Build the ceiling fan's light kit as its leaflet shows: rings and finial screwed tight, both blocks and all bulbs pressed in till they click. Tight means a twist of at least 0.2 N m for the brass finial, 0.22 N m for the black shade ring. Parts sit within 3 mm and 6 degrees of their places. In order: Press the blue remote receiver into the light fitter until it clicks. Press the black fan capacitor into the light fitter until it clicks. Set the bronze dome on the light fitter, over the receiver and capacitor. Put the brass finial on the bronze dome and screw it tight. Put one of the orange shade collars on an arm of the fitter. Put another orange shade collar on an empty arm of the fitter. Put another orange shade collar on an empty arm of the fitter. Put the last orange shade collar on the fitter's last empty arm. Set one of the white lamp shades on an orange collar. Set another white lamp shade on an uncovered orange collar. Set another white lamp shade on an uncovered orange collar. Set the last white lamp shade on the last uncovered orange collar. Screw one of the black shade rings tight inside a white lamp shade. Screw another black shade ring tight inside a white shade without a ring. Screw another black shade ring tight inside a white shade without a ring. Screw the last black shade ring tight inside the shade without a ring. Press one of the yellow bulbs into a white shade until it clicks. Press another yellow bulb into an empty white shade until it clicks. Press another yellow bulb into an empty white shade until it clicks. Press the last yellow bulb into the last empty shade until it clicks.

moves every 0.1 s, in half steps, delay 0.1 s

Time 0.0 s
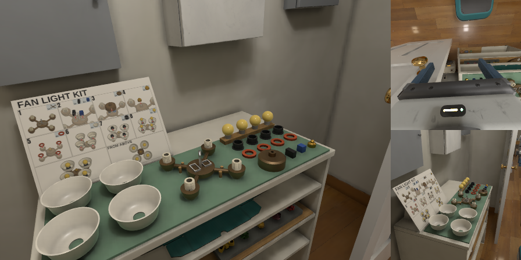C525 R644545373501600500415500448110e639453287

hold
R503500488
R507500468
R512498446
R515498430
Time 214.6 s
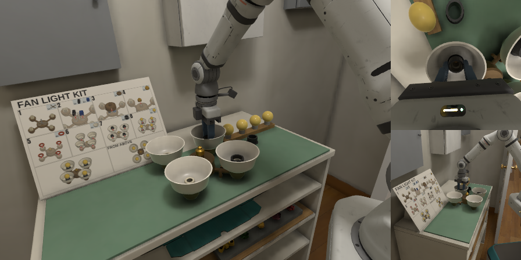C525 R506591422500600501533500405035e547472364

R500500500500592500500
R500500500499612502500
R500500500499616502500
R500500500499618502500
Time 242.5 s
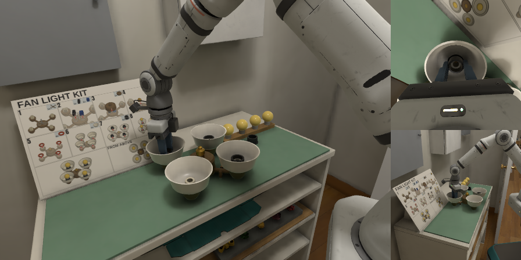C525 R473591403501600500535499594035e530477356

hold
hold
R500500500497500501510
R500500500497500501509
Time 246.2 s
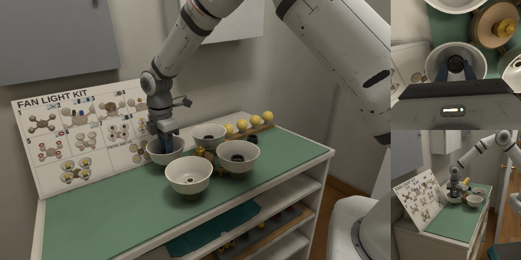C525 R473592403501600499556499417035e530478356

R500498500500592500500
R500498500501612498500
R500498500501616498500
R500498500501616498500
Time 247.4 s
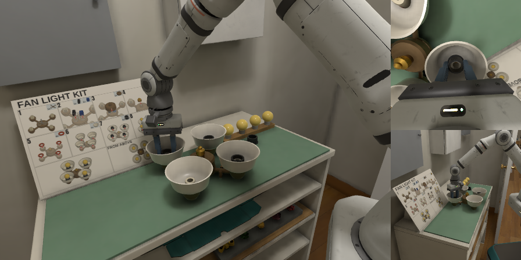C525 R472592403500600500401500515035e530477356

R502498501499618497500
R502498501499618497500
R503498499499616497500
R503498499498616499500
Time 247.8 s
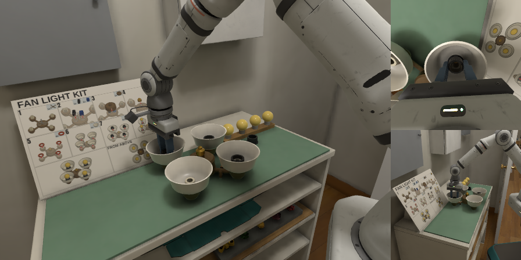C525 R472592403500600500448500585035e530477356

R503498499496610498500
R503498499496570498500
hold
hold
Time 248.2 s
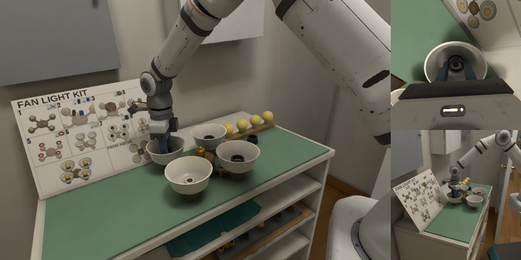C525 R472592403501600500516500599035e530478356

hold
R501498498498504499510
R501498498498504499509
hold
hold
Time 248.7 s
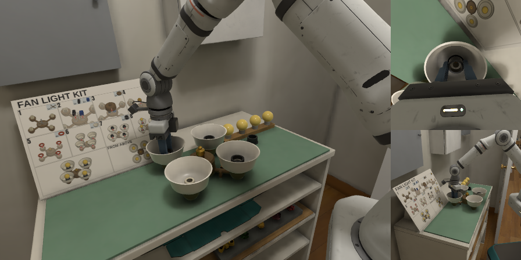C525 R472592403501600500518500598037e530478356

hold
hold
hold
hold
R500474500500500500506
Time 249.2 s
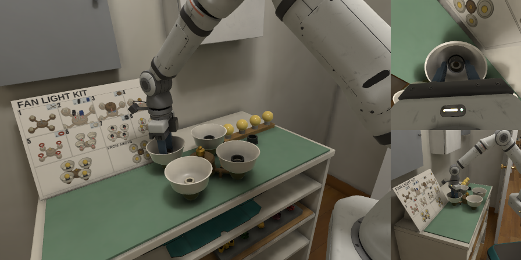C525 R473592403501600499519500598044e530478356

R502446501
R507418503500494500500
R518408508500482500500
R544416519499460502500
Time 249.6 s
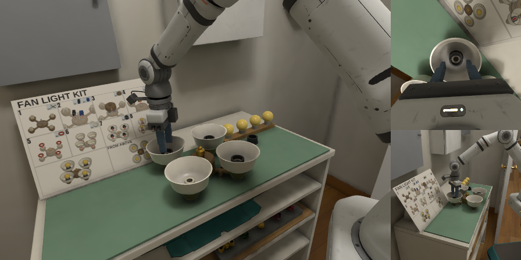C525 R473582403501600499517500598050e533474354

R572436531499436502500
R591474542500416500500
R599508547500406500500
R603524549500402500500
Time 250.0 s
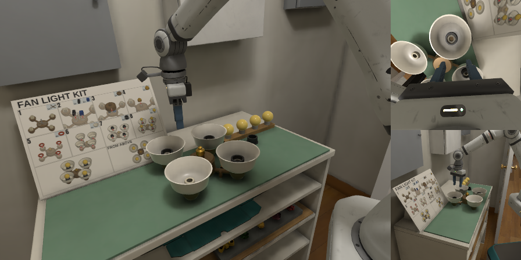C525 R487568409500600499474501596050e545467351

R605524550502400501500
R606524548502400501500
R606526548503400499500
R605528550503400499500
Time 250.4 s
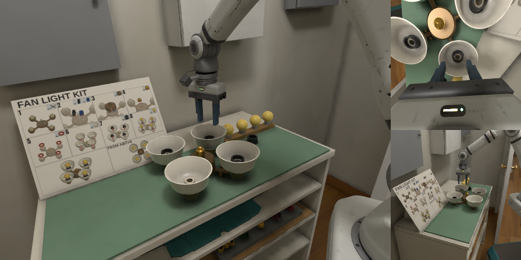C525 R509574420499600499416500554050e554465356

R606526548501400498500
R606526548501400498500
R602528546502402501500
R587536540502414501500
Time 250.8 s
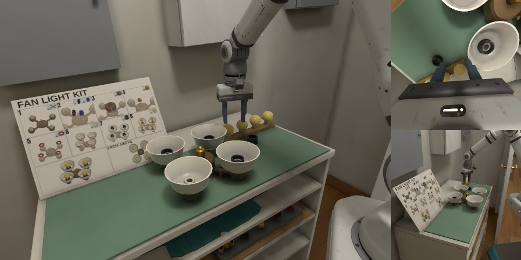C525 R532579430500600500402500482050e562466362

R569542532503432499500
R541544520501460498500
R518538510501484498500
R504524502
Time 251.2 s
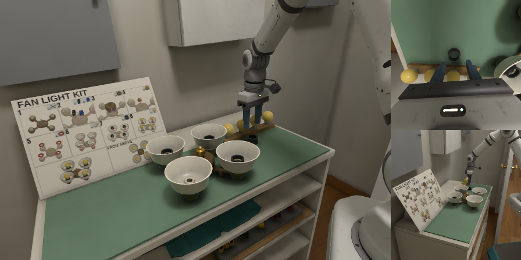C525 R547588437499600500422499437050e567469369

R500510500
hold
R500502500
hold
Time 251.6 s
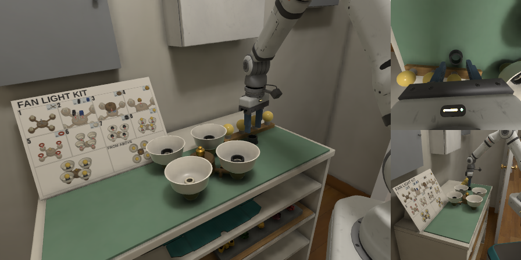C525 R548591437500600500423500436050e567471371

hold
R500500500500498500500
hold
R500498500500500500500
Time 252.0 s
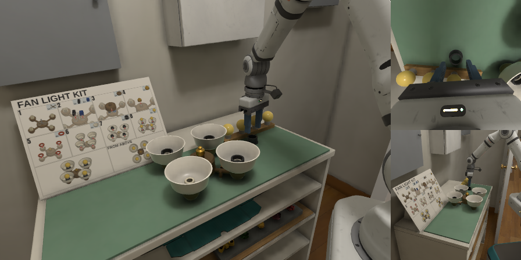C525 R548592437500600500424500436050e567471371

hold
R500504500
R500522500
R500542500
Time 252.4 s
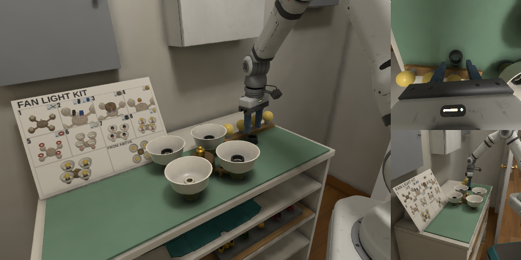C525 R548592437500600500423500436050e567471371

R500546500
R500540500
R501522498
R501508498
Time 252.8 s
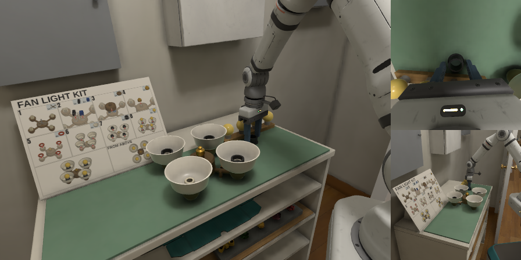C525 R548601437500600500423500436050e565475376

hold
hold
R500500500501500498460
R500500500501500498460
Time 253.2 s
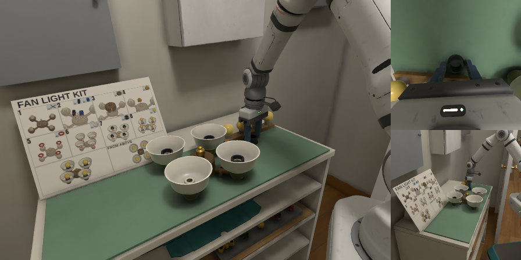C525 R548602437500600500423500436050e565475376

R500498500500500500460
R500498500500500500460
R500500500500502500464
hold
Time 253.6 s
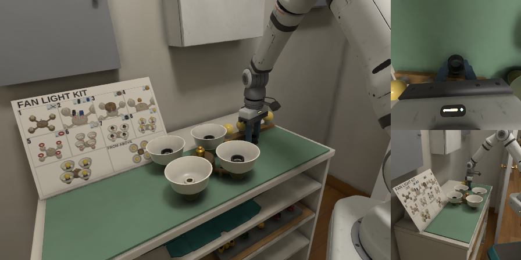C525 R548602437500600500423500436035e565475376

hold
hold
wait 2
R500472500500498500500
R497444497500494500500
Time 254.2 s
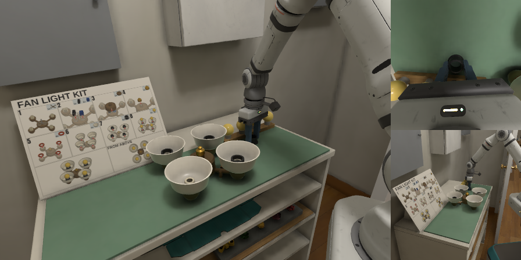C525 R548601437500600500423500436035e565475376

R487418484500480500500
R476408470500462500500
R459422449500434500500
R444444432498412499500
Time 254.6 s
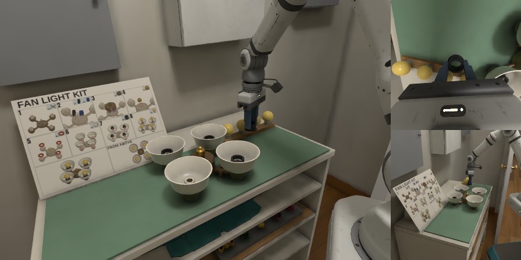C525 R544584433500600501438501421035e566467366

R437466425498402499500
R435478424500398500500
R436484422500396500500
R436484422500396500500
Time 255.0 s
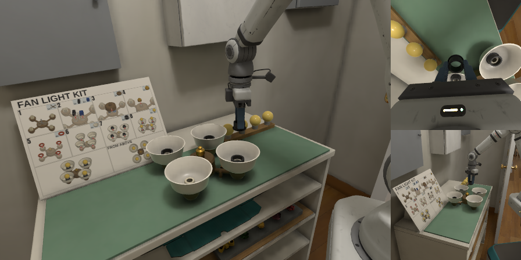C525 R530577417500600501508501400035e564461353

R436484422497398501500
R438482423497398501500
R437482425500398500500
R436484422500396500500
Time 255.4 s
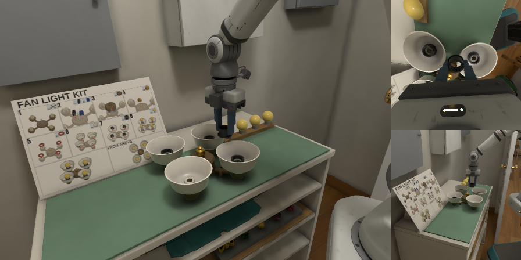C525 R517573400501600500575500434035e561458343

R436484422499396502500
R436482422499398502500
R436482422499398502500
R437488425498400499500
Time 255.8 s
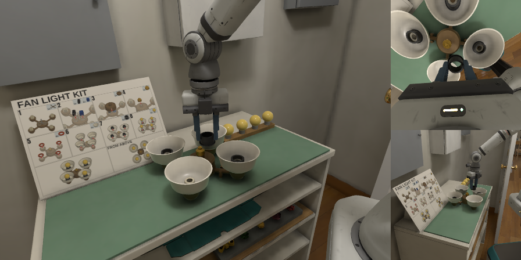C525 R503570383500600501600500506035e559456335

R444508434498410499500
R454528445499426502500
R472534468499456502500
R490528489
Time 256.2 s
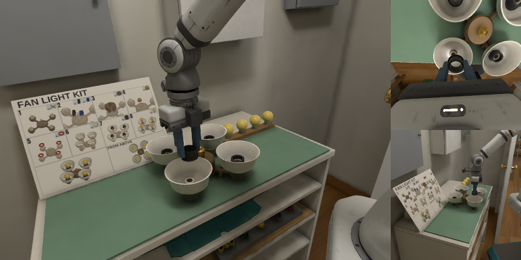C525 R492572370500600500578499563035e555456331

R498522499
R500516500500500500500
R500510500
R502506501
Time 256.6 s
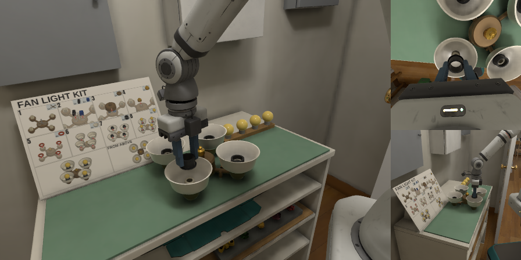C525 R491577369500600500576500565035e551458332

R502504501
R500502500
hold
hold
hold
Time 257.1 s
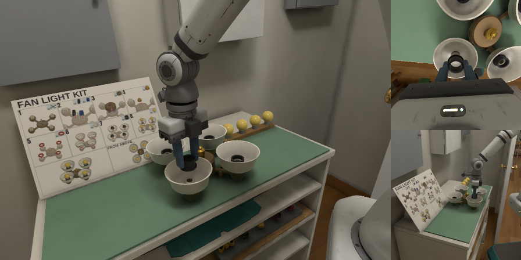C525 R491578369500600500576500565035e551458333

R500520500
R501540498
R499546497
R499540497
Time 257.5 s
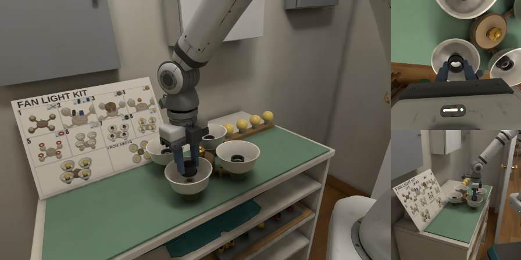C525 R491583369500600500576500565035e548459334

R501530498
R500520500
R500514500
R500512500
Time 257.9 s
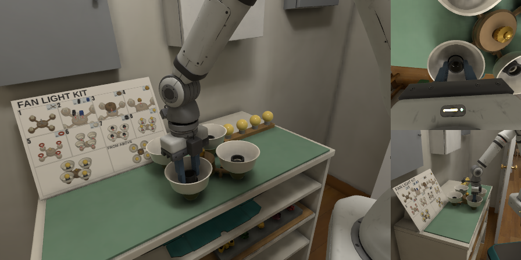C525 R491589369500600500576500565035e544461336

hold
R500504500
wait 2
R500504500498548499500
R500504500498598499500
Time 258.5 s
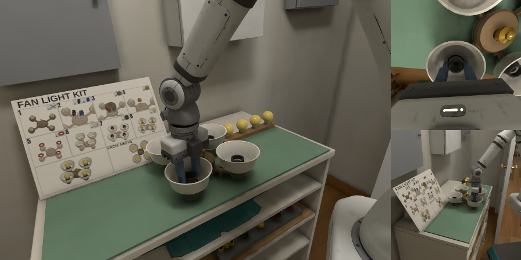C525 R491590369500600500576500565035e543462337

R502504501500618500500
R502504501500618500500
R502504501500618500500
R502504501500620500500
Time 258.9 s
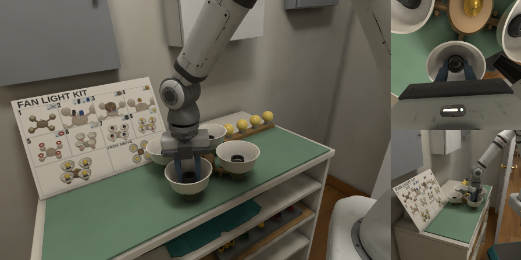C525 R491590369500600500600500492035e543462337

R502504501500620500500
R502504501500620500500
R502504501498620499500
R502504501498620499500
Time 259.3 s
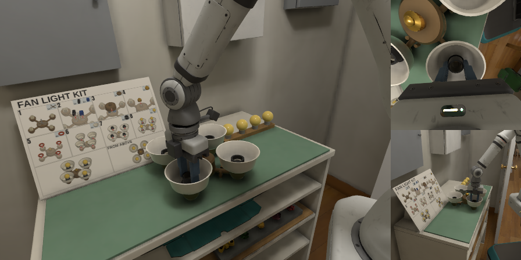C525 R491590369500600500557500418035e544462337

R502504501500618500500
R503504499498618499500
R503504499498620499500
R501504498498620499500
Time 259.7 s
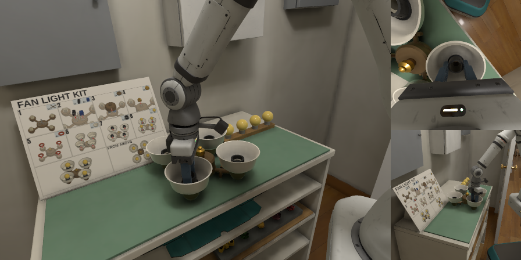C525 R491590369500600500473500404035e544462337

R501504498498620499500
R501504498498620499500
R501504498498620499500
R501504498498618499500
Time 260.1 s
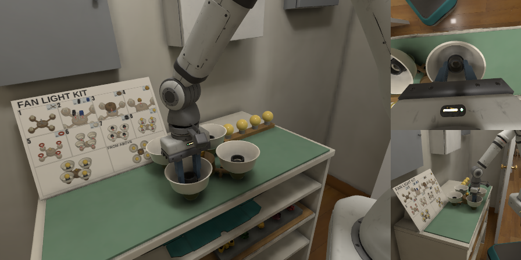C525 R491590369501600500408501460035e543462337

R500504500498618499500
R500504500499620502500
R500504500499620502500
R500504500500620500500
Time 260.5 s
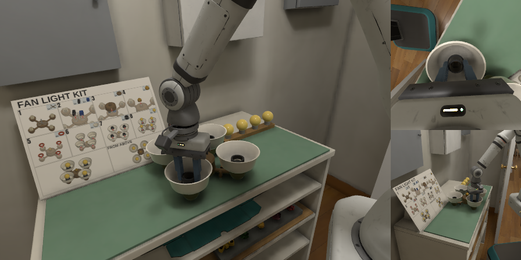C525 R491590369501600500411500545035e543462337

R500502500500620500500
R500502500500620500500
R500502500500620500500
R500502500500610500500
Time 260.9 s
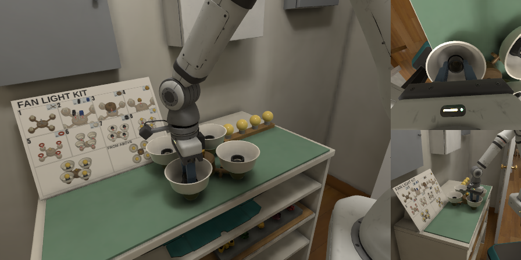C525 R491590369501600500478500598035e543462337

R500502500500570500500
hold
R500502500500506500500
hold
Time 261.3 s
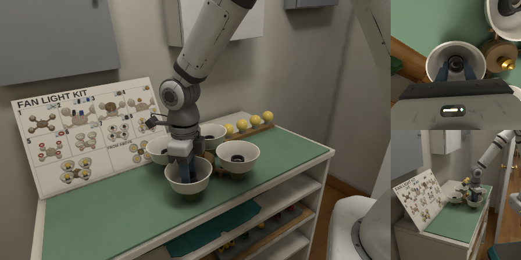C525 R491590369501600500530500595035e543462337

hold
R500502500500500500510
R500502500500500500509
hold
hold
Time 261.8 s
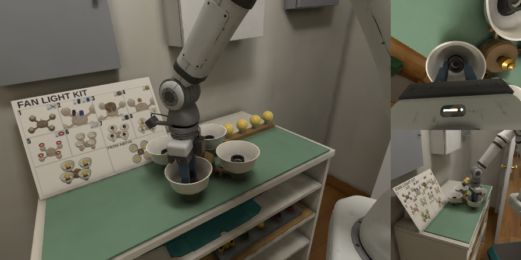C525 R491591369501600500531500595038e543462337

R500500500500492500500
R500500500500452500500
R500500500500410500500
R500500500500390500500
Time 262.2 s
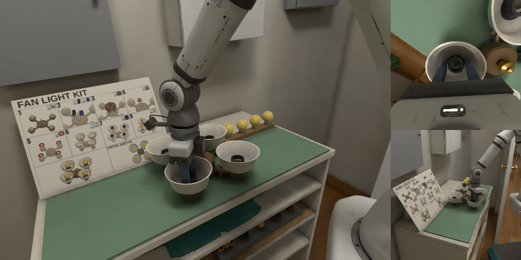C525 R491591369501600500516500599044e543462337

R500500500500386500500
R500500500499386502500
R500498500499386502500
R502498501500386500500
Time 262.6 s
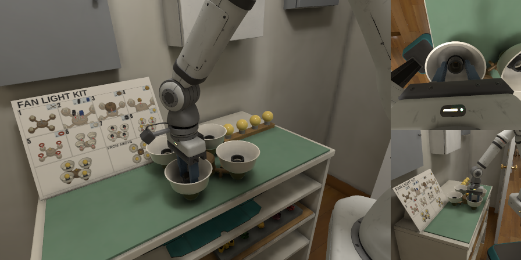C525 R491591369500600500438500578044e543462337

R502500501500384500500
R500500500500384500500
R501500498500386500500
R501500498500386500500
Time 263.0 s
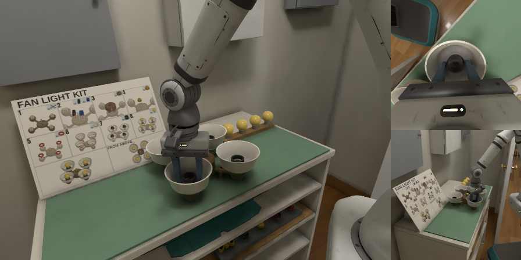C525 R491591369500600500400500504044e543462337

R500500500500386500500
R500500500500386500500
R500500500500386500500
R500500500500386500500
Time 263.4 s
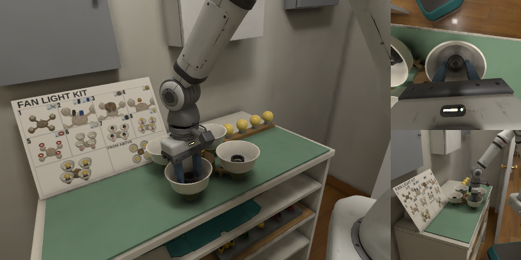C525 R491591369501600500431500427044e543462337

R500500500500386500500
R502500501500384500500
R502498501499384502500
R500498500499386502500
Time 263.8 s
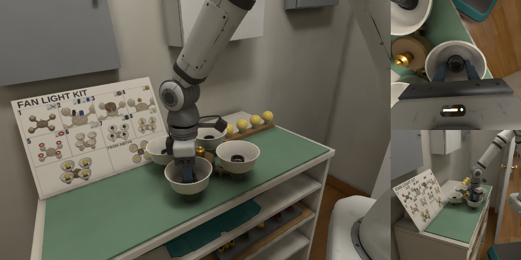C525 R491591369501600500510499401044e543462337

R500500500502386501500
R500500500502386501500
R500500500500394500500
R500500500500432500500
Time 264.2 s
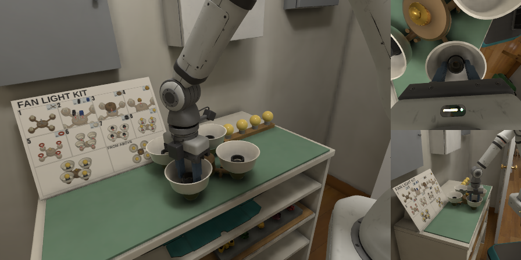C525 R491591369500600500582500443044e543462337

hold
hold
hold
R500500500500500500460
R500500500500500500460
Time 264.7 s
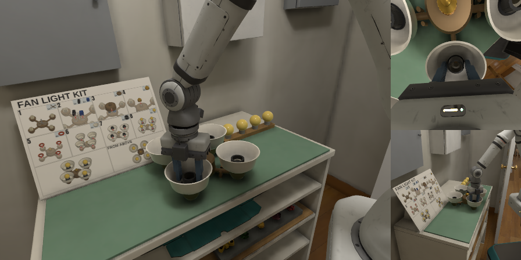C525 R491591369501600500595499469044e543462337

R502498501500500500460
R502498501500500500461
hold
hold
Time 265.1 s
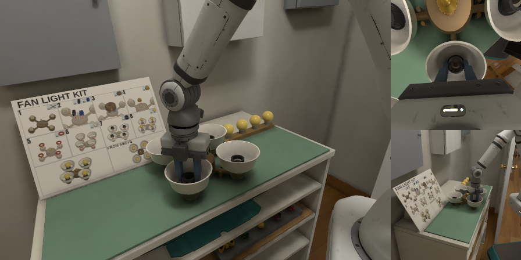C525 R491591369501600500595499470035e543462337

R500498500500526500500
R500498500500572500500
R500498500500604500500
R500498500500612500500
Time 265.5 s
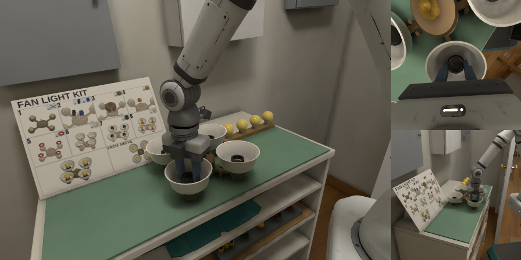C525 R491591369500600500579500439035e543462337

R500498500500614500500
R500498500500616500500
R500498500500614500500
R500498500500614500500
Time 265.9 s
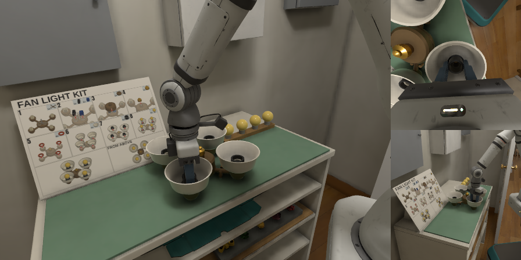C525 R491591369500600500506500400035e543462337

R500498500500614500500
R500498500498616499500
R500498500498616499500
R500498500500614500500
